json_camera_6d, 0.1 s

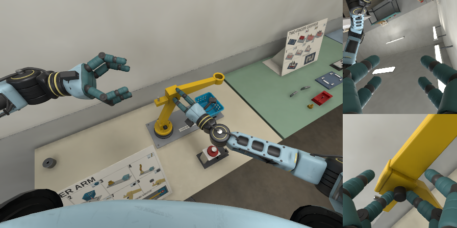R 36 -66 604, -58 -64 51, 45 27 85, 72, tips 18 -44 131, 19 44 131, -19 16 130, -19 -16 130. L -121 -90 369, 99 -11 7, -12 -98 18, 58, tips 19 37 130, 19 -37 131, -19 -37 131, -19 37 131. Base. Head 3 57. Camera 764, 0 -54 -84
{"right": {"position": [0.036, -0.066, 0.604], "rotation": [0.680, -0.722, -0.127, 0.446, 0.270, 0.854], "gripper": 0.072, "thumb": [0.018, -0.044, 0.131], "index": [0.019, 0.044, 0.131], "middle": [-0.019, 0.016, 0.130], "ring": [-0.019, -0.016, 0.130]}, "left": {"position": [-0.121, -0.090, 0.369], "rotation": [-0.046, 0.184, 0.982, -0.117, -0.977, 0.178], "gripper": 0.058, "thumb": [0.019, 0.037, 0.130], "index": [0.019, -0.037, 0.131], "middle": [-0.019, -0.037, 0.131], "ring": [-0.019, 0.037, 0.131]}, "base": [0.000, 0.000, 0.000], "head": [0.053, 0.994]}

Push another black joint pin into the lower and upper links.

{"right": {"position": [0.035, -0.067, 0.604], "rotation": [0.680, -0.722, -0.127, 0.446, 0.270, 0.853], "gripper": 0.071, "thumb": [0.018, -0.044, 0.131], "index": [0.019, 0.044, 0.131], "middle": [-0.019, 0.002, 0.124], "ring": [-0.019, -0.002, 0.124]}, "left": {"position": [-0.121, -0.090, 0.369], "rotation": [-0.047, 0.184, 0.982, -0.116, -0.977, 0.178], "gripper": 0.058, "thumb": [0.019, 0.037, 0.130], "index": [0.019, -0.037, 0.131], "middle": [-0.019, -0.038, 0.131], "ring": [-0.019, 0.038, 0.131]}, "base": [0.000, 0.000, 0.000], "head": [0.054, 0.994]}
